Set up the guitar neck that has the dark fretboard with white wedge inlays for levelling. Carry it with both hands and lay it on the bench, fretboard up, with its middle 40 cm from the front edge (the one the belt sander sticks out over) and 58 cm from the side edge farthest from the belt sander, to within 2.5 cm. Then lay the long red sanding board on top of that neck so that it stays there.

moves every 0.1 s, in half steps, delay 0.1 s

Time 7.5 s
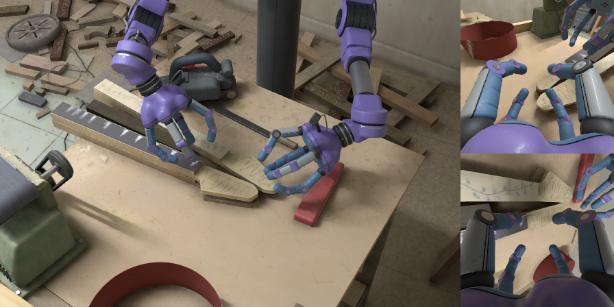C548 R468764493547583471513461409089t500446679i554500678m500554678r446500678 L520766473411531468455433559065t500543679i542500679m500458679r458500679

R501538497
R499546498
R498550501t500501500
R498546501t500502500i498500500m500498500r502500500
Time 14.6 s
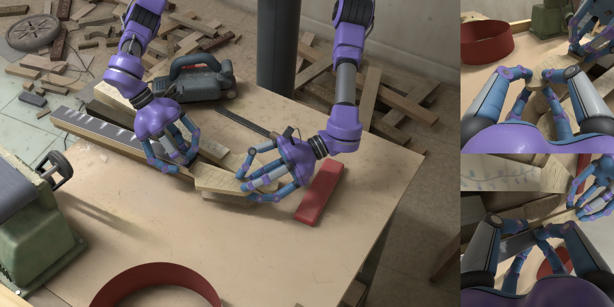C548 R465770488552578465505456410031t500462678i512499667m499512667r463507677 L504771468411531468455433559030t500525679i526500679m500475679r474500679

Lt500493495i486499491m500512492r514501491
L500500500t500489493i482499489m500516490r518501489
Lt500492496m501514492r516502491
Lt500494497i486495493r514504493
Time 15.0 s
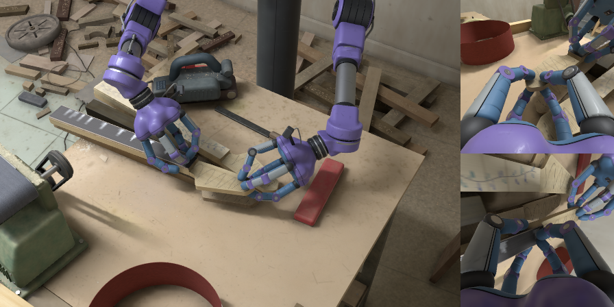C548 R465770488552578465505457410031t500462678i512499667m499512667r463507678 L504771468411531467455433559020t500520675i521504676m498481675r479497676

Li488494494r512505493
Li489493494m504512493
Lr512506493
Li489492494
R500496500 Lr512507493
R501492497501500502500 L502498499503500501500i489491494
R502488496502500503500 L503496498504498502500
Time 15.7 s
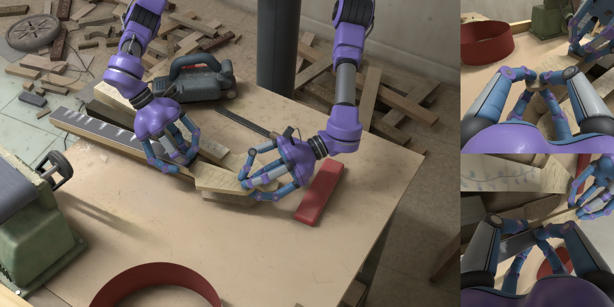C548 R465770488552578466505457410031t500462678i512499667m499512667r463507678 L504771468411531467456432559019t500520675i519505675m498481675r481496675

R503482494501500506500 L505496497505498504500i489490494m505512493r512508493
R506478490503498510500 L510498497506496506500
R509474481505496509500 L516500491506494506500i489489494m504511494r511508494
R514478473504492507500 L523506489505492504500
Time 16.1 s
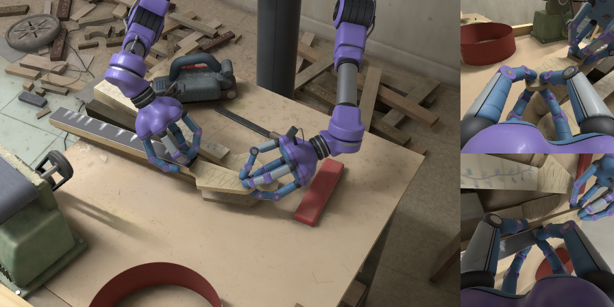C548 R467767486550581469509460409032t500460678i512499667m499512667r462505678 L505769467410527466457429556018t500520675i520505675m499482674r481497675

R518482467502490508500 L527508487505488504500i488487493r511508494
R523490461501488506500 L531510482504486502500
R528496456499486503500 L538510478502486499500
R533502453498488501500 L541512476501486497500i489486493r511509494
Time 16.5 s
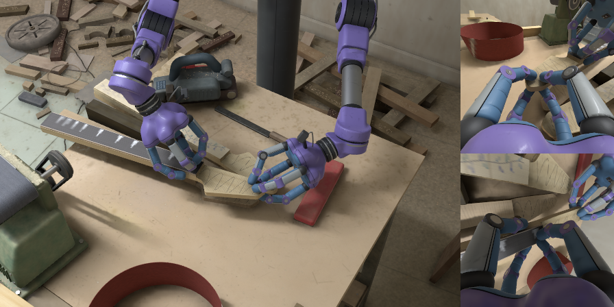C548 R471766479550583475518462409032t500460678i512499667m499512667r462505678 L511770463412525459455427551018t500520675i520505675m499482674r481497675

R536504454498488501500 L543514475500486496500
R537506456497490499500 L544514472500488496500
R535510457496492498500 L543514470500490493500t500493496i488485493m504510494r510510494
R533514462497494495500 L539514472499492491500
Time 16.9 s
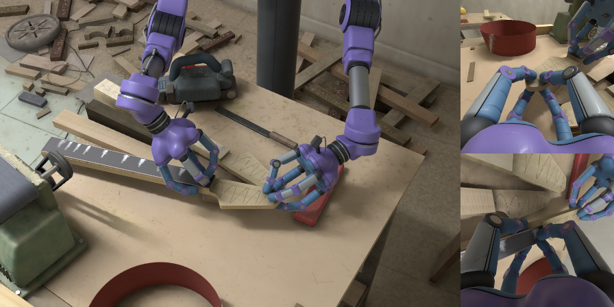C548 R480769468554581479526461412032t500460678i512499667m499512667r462505678 L521771456417527451449428547018t500520675i520505675m499482674r481497675

R530514468497498495500 L535514477499494491500
R522512478495500496500 L528514484499496491500
R515512486495502496500 L521514488499498491500m505510494r510511494
R508510493495502496500 L512514493
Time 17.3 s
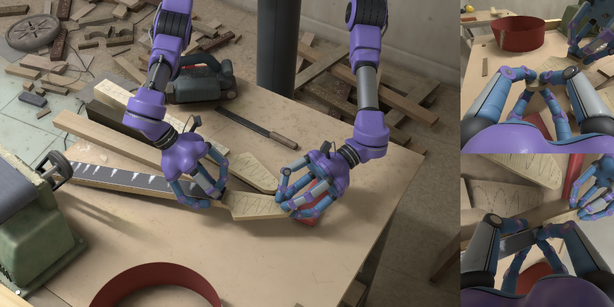C548 R485773463558579479526458413032t500460678i512499667m499512667r462505678 L527773452420530449444432547018t500520675i520505675m499482674r481497675

R502510496498502497500 L507510496500500496500
R501508497499502498500 L502504496500500496500i489485494m506511494r511512494
R500506500 L501500497500498496500
R500506500497500499500
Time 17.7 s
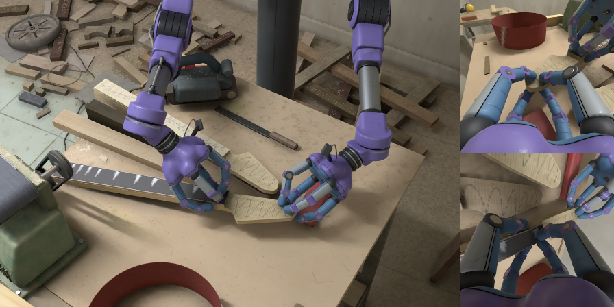C548 R486774462560577478524457413032t500460678i512499667m499512667r462506678 L528775451421532448442434548019t500520675i519504675m498481675r480497675

L500500500
Lm507513493r512513494
hold
Li489489494m505513493r512510494
Lt500497499i495496498m503506497r505504497
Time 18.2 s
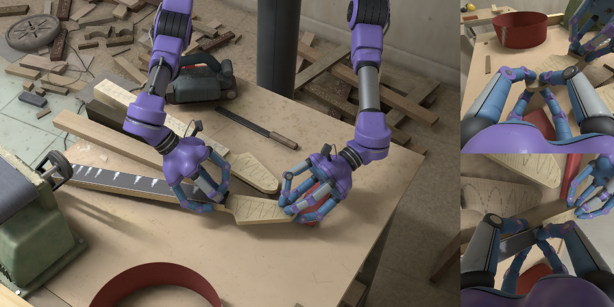C548 R487774462561576478524456414031t500461678i512499667m499512667r463506678 L529775451421533448441434547019t500519675i519504675m498481675r481497676

Lt500501500i501500500m500499500r500500499
Lt500503500i503500500m500498500r498501500
Lt500503500m501498500r498501500
hold
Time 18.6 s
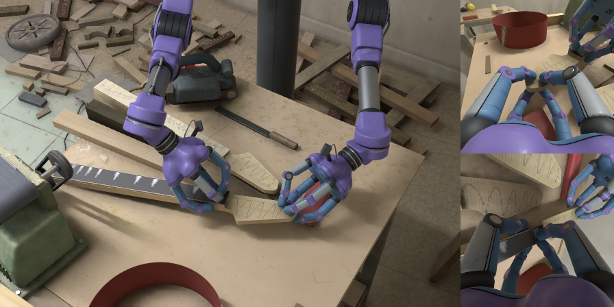C548 R486775462561576478524456414031t500461678i512499667m499512667r463506678 L529775451421533448441434547022t500521675i520504675m497479676r479495676

Lt500499500r500502499
L504496502t500514502i516498502m502484501r484504501
L511494507t500518503i518497503m503478502r478505501
L524490514t500517503i517497503m503476502r477506501
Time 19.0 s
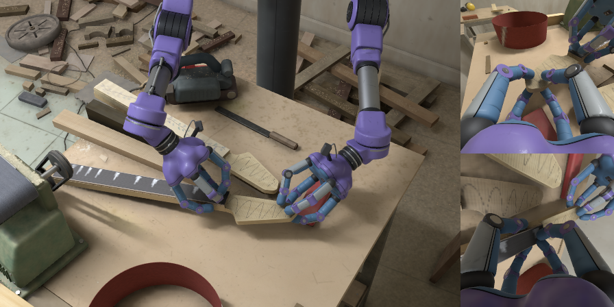C548 R486775462561576478524456414031t500461678i512499667m499512667r463506678 L529775452421533448441434547039t500529676i529503676m498470677r469497677

L536488523m502489502r485504501
L548484527t500504501i505499501m500499501r498500501
L558480528502502499500r504499501
R499498498500502500500 L572478520502502496500
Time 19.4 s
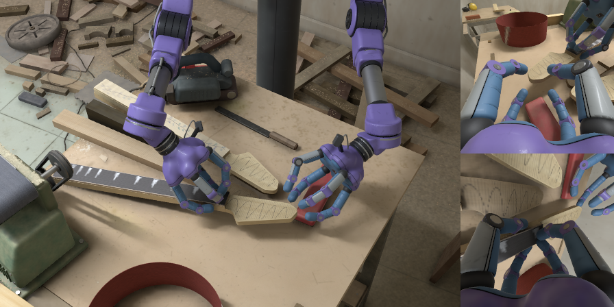C548 R486775462561576478524456414032t500460678i512499667m499512667r463506678 L539771457422534448441435547067t500542679i542501679m500456679r454501679

R497500495 L582480510504502495500m500501500
R494506485498504501500 L591482498505504493500
R493510476497506502500 L600484488508504490500
R492514470497510502500 L606484482507504489500
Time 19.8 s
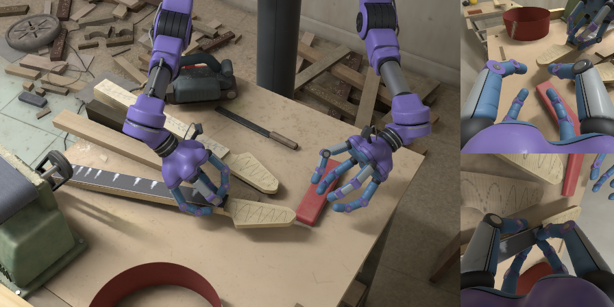C548 R486777459560576476522455413032t500460678i512499667m499512667r463506678 L558767458423540451438436545066t500543679i542500679m500457679r457500679

R488516463496512500500 L605484481509502488500
R487518461494512501500 L598484482507502489500
R487518461494512501500 L586486485508502490500
R490516464495510503500 L566490489507502492500
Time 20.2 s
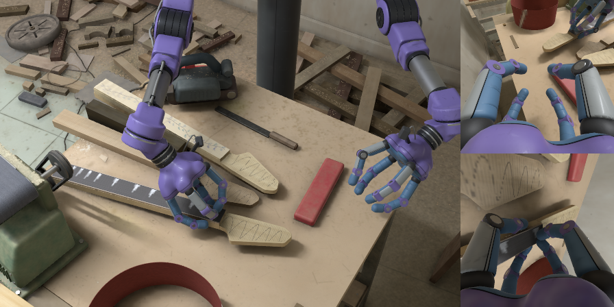C548 R483780452558576470516453413032t500460678i512499667m499512667r463506678 L577765455425548454434438543066t500543679i542500679m500457679r457500679

R491516468497510502500 L543492491
R494516474496508500500 L523498496
R495514480496506500500 L511500498501500497500
R496510486498506501500 L502500499
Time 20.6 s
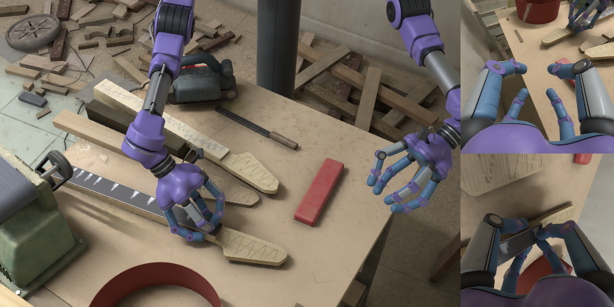C548 R482785445555575464511451414032t500460678i512499667m499512667r463506678 L586764453426551456433439542066t500543679i542500679m500457679r457500679

R497508490498504501500
R498506492
R499504494498502501500
hold
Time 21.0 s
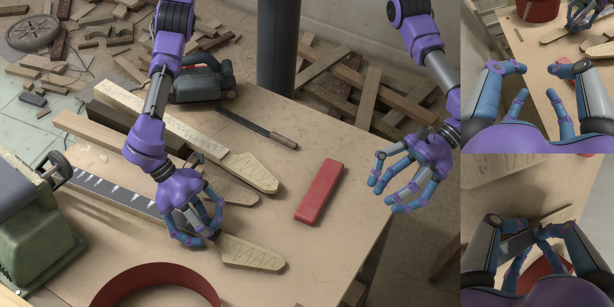C548 R481786444555575463510450414032t500461678i512499667m499512667r463506678 L586764453427552456432440542066t500543679i542500679m500457679r457500679

R499500498
Rt500520491r526481486
hold
Rt500519491r526484487
R499502498t500509496r513495495
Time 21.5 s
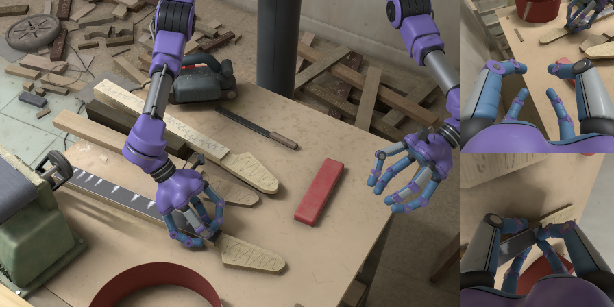C548 R481786443554575463510450414031t500461678i512499667m499512667r463507678 L586764453427552456432440542066t500543679i542500679m500457679r457500679

Rt500499500i501500500m500501500r500499500
Rt500497500i503500500m500503500r498499500
hold
hold
